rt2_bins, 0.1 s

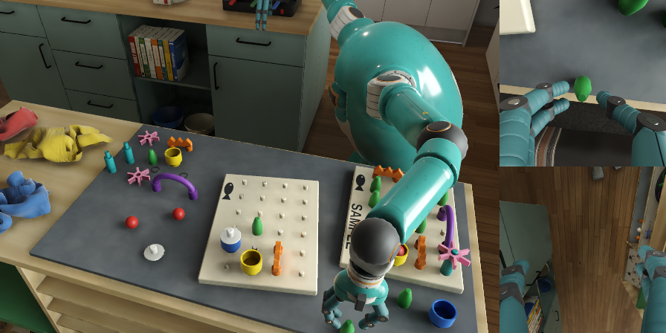R 364 -377 1057, 0 1 -100, 32 95 1, 126, tips 0 -75 146, 12 74 147, -12 74 147. L 298 772 916, 2 0 -100, -96 29 -2, 32, tips 0 25 146, 12 -24 147, -12 -24 147. Base. Camera 501 1179 1661, -3 -76 -65, -100 6 -2

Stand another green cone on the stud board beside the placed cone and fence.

0 128 128 128 128 128 128 0 128 128 128 128 128 128 128 128 128 128 128 122 128 128 128 194 128 126 128 128 130 128 128 130 128 128 128 128
